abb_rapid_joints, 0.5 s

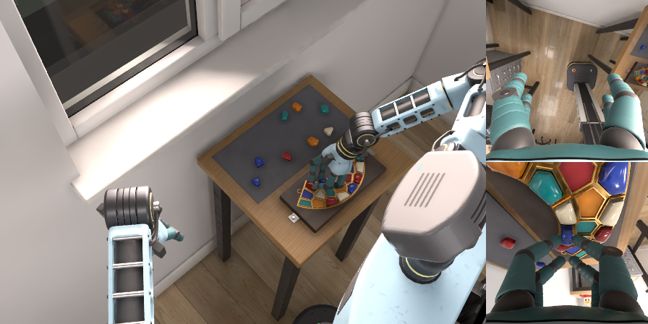R joints 19 89 -62 124 -107 34 66, 337 -283 52, 21 35 -91, -86 51 0, 13, tips 18 -14 131, 19 15 131, -19 10 130, -19 -10 130. L joints 124 50 -105 101 -67 97 -41, 457 219 390, 0 0 -100, 0 -100 0, 112, tips 19 66 131, 19 -66 131, -19 -66 131, -19 66 131. Torso joints 794. Base. Camera 131 406 1366, 27 -41 -87, -81 -58 2
T_ROB_R: MoveAbsJ [18.9,88.8,-61.7,123.7,-106.6,33.6,65.8], vmax, fine, tool0;
T_ROB_R: g_MoveTo 13.5;
T_ROB_R: Set_thumb [18.4,-14.2,131.2];
T_ROB_R: Set_index [18.6,15.4,131.1];
T_ROB_R: Set_middle [-18.6,10.3,130.0];
T_ROB_R: Set_ring [-18.6,-10.3,130.1];
T_ROB_L: MoveAbsJ [123.7,50.2,-105.1,100.5,-67.1,97.2,-41.0], vmax, fine, tool0;
T_ROB_L: g_MoveTo 111.7;
T_ROB_L: Set_thumb [18.6,66.1,131.0];
T_ROB_L: Set_index [18.6,-66.1,131.0];
T_ROB_L: Set_middle [-18.6,-66.1,131.0];
T_ROB_L: Set_ring [-18.6,66.1,131.0];
Set_torso [793.6];
Set_base [0.0,0.0,0.0];

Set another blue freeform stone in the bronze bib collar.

T_ROB_R: MoveAbsJ [18.6,87.8,-61.9,122.7,-107.1,33.5,65.6], vmax, fine, tool0;
T_ROB_R: g_MoveTo 0.0;
T_ROB_R: Set_thumb [18.4,-11.1,130.3];
T_ROB_R: Set_index [18.6,10.2,129.4];
T_ROB_R: Set_middle [-18.6,10.8,130.0];
T_ROB_R: Set_ring [-18.6,-10.8,130.1];
Set_base [-0.1,0.1,0.0];
